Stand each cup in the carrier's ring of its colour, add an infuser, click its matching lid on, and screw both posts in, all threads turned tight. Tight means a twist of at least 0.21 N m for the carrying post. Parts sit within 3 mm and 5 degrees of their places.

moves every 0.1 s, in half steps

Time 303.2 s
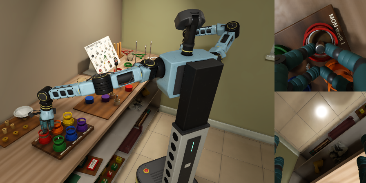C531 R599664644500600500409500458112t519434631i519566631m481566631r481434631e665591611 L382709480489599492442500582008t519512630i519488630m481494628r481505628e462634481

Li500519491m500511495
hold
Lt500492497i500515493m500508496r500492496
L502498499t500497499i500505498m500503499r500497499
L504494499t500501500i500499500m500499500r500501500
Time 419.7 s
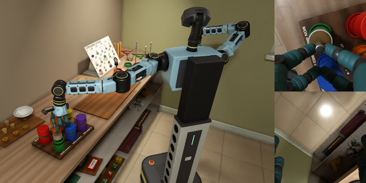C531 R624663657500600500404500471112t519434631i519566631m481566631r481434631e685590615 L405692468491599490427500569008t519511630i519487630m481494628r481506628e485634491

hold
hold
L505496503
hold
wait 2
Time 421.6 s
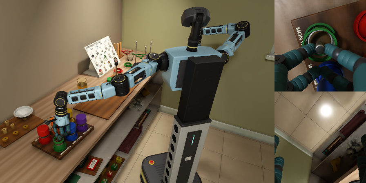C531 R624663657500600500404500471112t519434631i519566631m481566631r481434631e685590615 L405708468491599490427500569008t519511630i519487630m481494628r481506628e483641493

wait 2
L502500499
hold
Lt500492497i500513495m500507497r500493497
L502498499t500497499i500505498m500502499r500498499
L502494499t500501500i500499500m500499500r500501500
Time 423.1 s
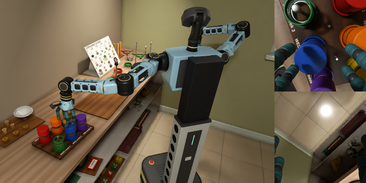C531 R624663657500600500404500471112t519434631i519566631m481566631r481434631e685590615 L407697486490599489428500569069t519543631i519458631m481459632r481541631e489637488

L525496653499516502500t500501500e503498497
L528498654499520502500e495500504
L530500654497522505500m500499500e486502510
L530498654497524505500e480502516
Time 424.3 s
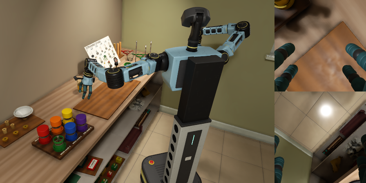C531 R624664657500600500404500471112t519434631i519566631m481566631r481434631e685590615 L420697560477597489458500591071t519543631i519457631m481457631r481543631e475635500

L539498649500526506500
L540498647500524506500
L542498646500524506500
L544498644500524506500
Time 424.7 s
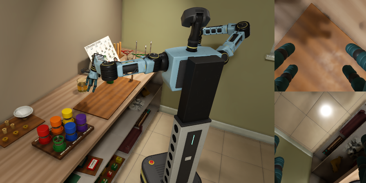C531 R624664657500600500404500471112t519434631i519566631m481566631r481434631e685590615 L426697583472596491471500596071t519543631i519457631m481457631r481543631e466632514

L546498645500526506500
L546498645500526506500
L548500644500526508500
Re499500502 L550498644500526508500e487482626
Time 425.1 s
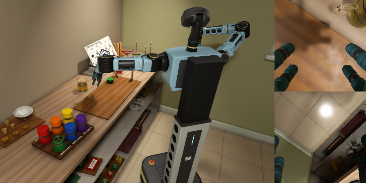C531 R624664657500600500404500471112t519434631i519566631m481566631r481434631e685590615 L432697606468595494484501599071t519543631i519457631m481457631r481543631e460629532

L552498643502526508500e496482628
L551498641502526508500
L551498641502524508500
L553498641502524508500
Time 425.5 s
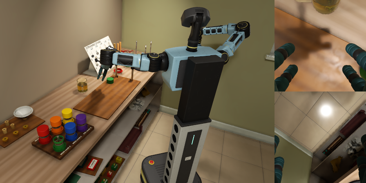C531 R624664657500600500404500471112t519434631i519566631m481566631r481434631e685590615 L439697629464593499497500600071t519543631i519457631m481457631r481543631e460627552

L555504640502526508500
L557512640502526508500
L554528637502524506500
L552546629502518506500
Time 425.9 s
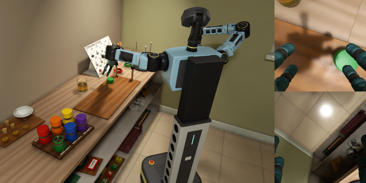C531 R624664657500600500404500471112t519434631i519566631m481566631r481434631e685590615 L446698648461592503509500600071t519543631i519457631m481457631r481543631e466627572

L544570608501512504500
L536588586
L523584554502504501500
L512570528
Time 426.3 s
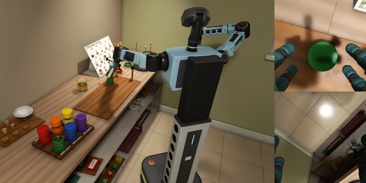C531 R624664658500600500404500471112t519434631i519566631m481566631r481434631e686590615 L453712665460591505514501599071t519543631i519457631m481457631r481543631e477635589

L502542508
L499522498
L499508496
hold
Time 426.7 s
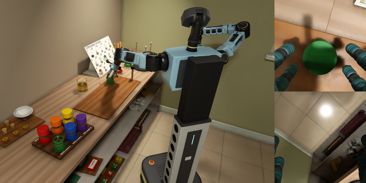C531 R624664657500600500404500471112t519434631i519566631m481566631r481434631e686590614 L453716665460591506514500599071t519543631i519457631m481457631r481543631e479638590

hold
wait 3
L499498496
L498498494
hold
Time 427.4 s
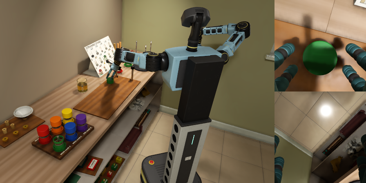C531 R624664657500600500404500471112t519434631i519566631m481566631r481434631e686590614 L453716665460591506515500599071t519543631i519457631m481457631r481543631e479638590

hold
hold
hold
L501518498t500495500i500505500m500504500r500495500
L501538498
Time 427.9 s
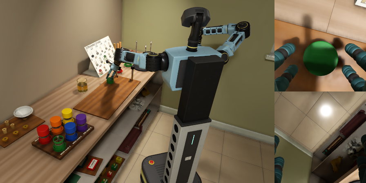C531 R624664657500600500404500471112t519434631i519566631m481566631r481434631e686590615 L453717665460591506514500599067t519541631i519458631m481458631r481541631e479638590

L502552499i500505500m500504500
L502552499t500495500i500505500m500504500r500495500
L501536498t500495500i500505500m500504500r500495500
Lt500495500i500505500m500505500r500495500
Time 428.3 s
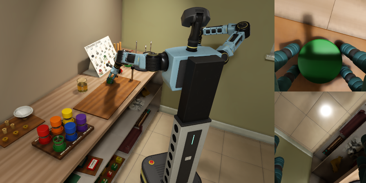C531 R624664657500600500404500471112t519434631i519566631m481566631r481434631e686590615 L453725665460591506514500599055t519535631i519464631m481463631r481536631e482643592

L501506496t500495500i500505500m500505500r500495500
L501500498t500495500i500505500m500505500r500495500
L501488498t500499500i500501500m500505500r500495500
L501468496t500492498i500513497m500513497r500487497
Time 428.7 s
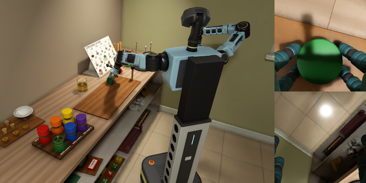C531 R624664657500600500404500471112t519434631i519566631m481566631r481434631e686590614 L453724665460591506515500599050t519532631i519466631m481466632r481533632e482643592

L497434490500496500500t500483495i500527492m500527492r500474492
L494402479500492500500t500475492i500537486m500537486r500464486e463442477
L491382459500486500500t500477493e450428456
L485378438499484498500
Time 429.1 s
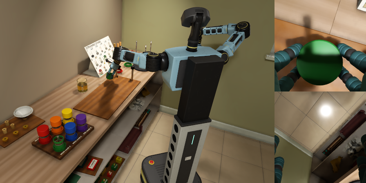C531 R624664657500600500404500471112t519434631i519566631m481566631r481434631e686590614 L452710662459591505510500599044t519529630i519469630m481468631r481530631e477635588

L478390411499480498500
L472408391499480498500
L467434372499478498500
L466456362499478498500
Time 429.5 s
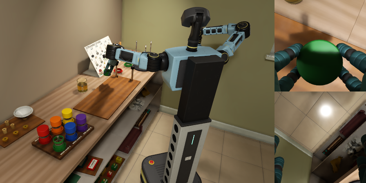C531 R624664657500600500404500471112t519434631i519566631m481566631r481434631e686590615 L448697646460591501500499600044t519529630i519469630m481468631r481530631e467627573

L464474354499478498500
L464486352498480499500
L464494352498480499500
L464498352498480499500
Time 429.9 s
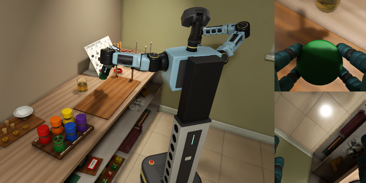C531 R624664657500600500404500471112t519434631i519566631m481566631r481434631e685590615 L442694623460592497490499599044t519529630i519469630m481468631r481530631e460626553

L464500352498478499500
L464500352499478498500
L463500350499478498500
L463498350499478498500
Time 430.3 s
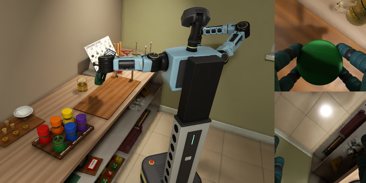C531 R624664657500600500404500471112t519434631i519566631m481566631r481434631e685590615 L437695604462592493480499598044t519529630i519469630m481468631r481530631e461629532

L463498350498478499500e538526373
L464498352498478499500
L464500352498480499500
L464500354499480498500
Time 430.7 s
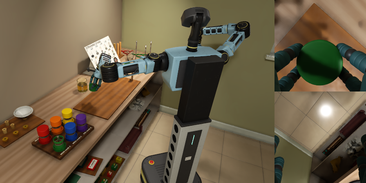C531 R624664657500600500404500471112t519434631i519566631m481566631r481434631e685590615 L431695578464592488468499595044t519529630i519469630m481468631r481530631e467633512

L464500354499480498500e564518401
L464498352500478500500e569518411
L464498354500478500500e569512419
L466498354498480501500e568508430
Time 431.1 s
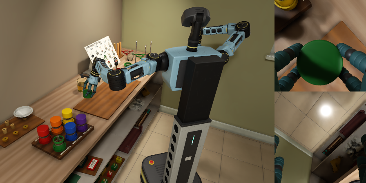C531 R624664657500600500404500471112t519434631i519566631m481566631r481434631e685590615 L425695555466593485457499590044t519529630i519469630m481468631r481530631e478636497

L466500352498480501500e566504438
L464498354498480501500e562506448
L464498352500480500500e560504454
L464498352499480498500e552500463
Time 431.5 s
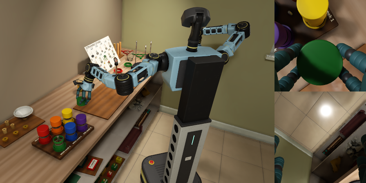C531 R624664657500600500404500471112t519434631i519566631m481566631r481434631e685590615 L420695535468593482449499586044t519529630i519469630m481468631r481530631e488637488

L464498352499480498500e547498468
L464498354500478500500e541498474
L464498354500480500500e532500481
L466498354500480500500e522502488
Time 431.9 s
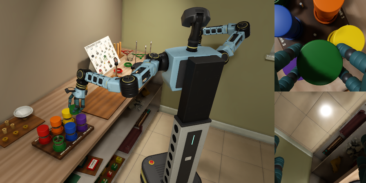C531 R624664657500600500404500471112t519434631i519566631m481566631r481434631e685590615 L414695512471593479440500580044t519529630i519469630m481468631r481530631e495636484

L464498354500480500500e514500492
L464500354498480501500e507498496
L464500354498478501500e497502503
L465498356498480501500
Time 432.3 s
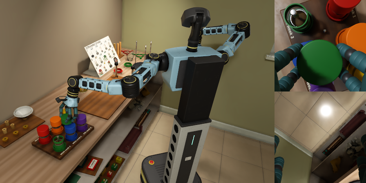C531 R624663657500600500404500471112t519434631i519566631m481566631r481434631e685590615 L408695486475594476431500572044t519529630i519469630m481468631r481530631e496637483

L464502363500480500500
L467510372500480500500
L475518403499482502500t499479494i501535488m501536487r501465487
L484522436499484502500i501535488m501536487r501465487
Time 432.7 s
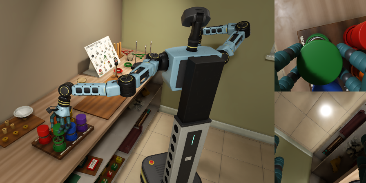C531 R624663657500600500404500471112t519434631i519566631m481566631r481434631e685590615 L403697467478594474424500564044t519529630i519469630m481468631r481530631e492637486

L491518467i501535488m501536487r501465487
Li501535488m501536487r501465487
Li501535487m501536487r501465486
Li501535487m501536487r501465486
Li501535487m501536486r501465486
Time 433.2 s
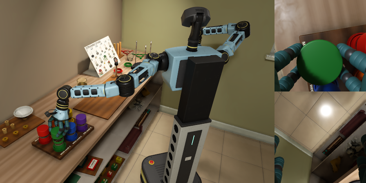C531 R624663657500600500404500471112t519434631i519566631m481566631r481434631e685590615 L402699464478594473421500562044t519529630i519469631m481468631r481530631e490638487

Li501535487m501536486r501465486
Li501535487m501535486r501465486
Li501535487m501535487r501465486
L504498501i501535487m501535487r501465486
L505498503i501535487m501535487r501465486
Li501535487m501535487r501465486
Li501535487m501535486r501465486
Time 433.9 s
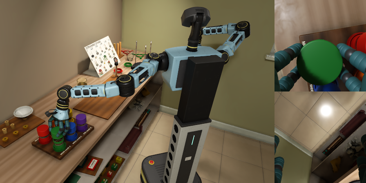C531 R624663657500600500404500471112t519434631i519566631m481566631r481434631e685590615 L402699465478594472421500562044t519529630i519469631m481468631r481530631e490638487

Li502535487m502535486r501465486
Li502535487m502535487r502465486
Li502535487m502535487r502465486
Li502535487m502535487r502465486
L500504500i502535487m502535487r502465486
L500518500i502535487m502535487r502465486
L499530502i502535487m502535486r502465486e496522507
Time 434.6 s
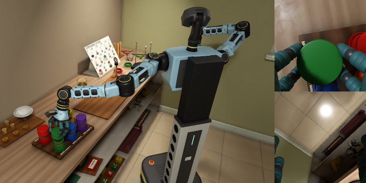C531 R624663657500600500404500471112t519434631i519566631m481566631r481434631e685590615 L402700465478594473422500562044t519529630i519469631m481468631r481530631e490638487

L501536502i502535487m502535486r502465486e496524507
L501534502i502535487m502535487r502465486
L502530499i502535487m502535487r502465486
L502526499i502535487m502535487r502465486
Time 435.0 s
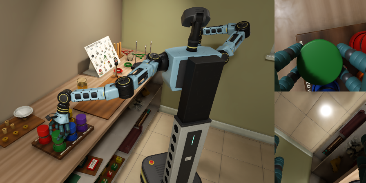C531 R624663657500600500404500471112t519434631i519566631m481566631r481434631e685590615 L402706465478594472422500562044t519529630i519469631m481468631r481530631e489641488

L504524499i502535487m502535486r502465486
L502520499i502535487m502535486r502465486
L502518499i502535487m502535487r502465486
L502516499i502535487m502535487r502465486
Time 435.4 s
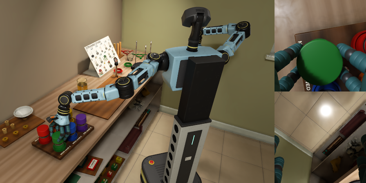C531 R624664657500600500404500471112t519434631i519566631m481566631r481434631e685590615 L402708465478593472422500562044t519529630i519469630m481468631r481530631e489642489

Li502535487m502535487r502465486
Li502535487m502535487r502465486
L499516498
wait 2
L499506498t499483496i500527492m500527492r500473492
L499496498t500494499i500509498m500509498r500491498
L500482500t500501500i500499500m500499500r500501500
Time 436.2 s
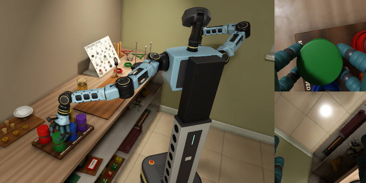C531 R625664657500600500404500471112t519434631i519566631m481566631r481434631e685590615 L402708465478593472422500562045t519530630i519469630m481468631r481531631e488642489

L504466505t500503500i500497500m500497500r500503500
L513438523t500505500i500496500m500496500r500505500
L527416546501500498500t500509500i500493500m500493500r500508500e526466474
L542414578503500497500e538472471
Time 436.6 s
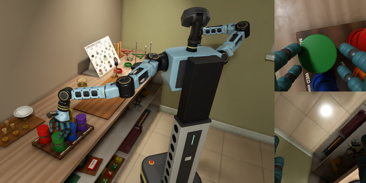C531 R624663657500600500404500471112t519434631i519566631m481566631r481434631e685590615 L403701468478594473421500562056t519536630i519464631m481463631r481536631e491638486

L553428602505500495500i500496500m500497500r500504500
L560450620t499501500
L563468630505500495500
L566484635507500494500t499500501e522496488
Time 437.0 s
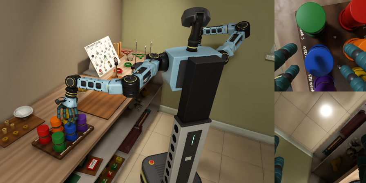C531 R624663657500600500404500471112t519434631i519566631m481566631r481434631e685590615 L411691485479594474422500562064t519540630i519460631m481460631r481540631e497635483

L569492637507500494500t500500501e511504495
L569496639507500494500e504508499
L569498639507500494500e495508504
L567500637507500494500e486508508
